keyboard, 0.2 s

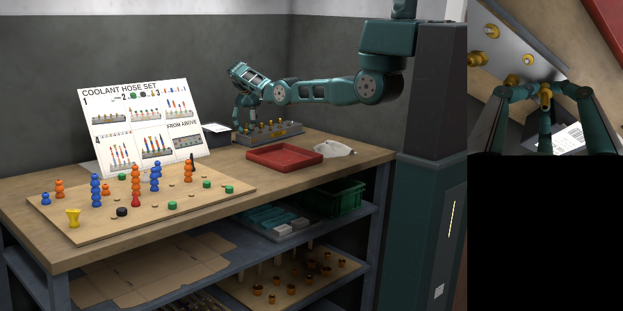R 61 485 1842, 0 100 0, -57 0 -82, 20, tips 0 -19 151, 16 9 152, -16 9 152. Base. Camera 548, 1 31 95, 100 -2 0

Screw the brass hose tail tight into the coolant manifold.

> a1 f1 s1 x15 thumb 0 -12 9 index 15 9 15 middle -15 8 16
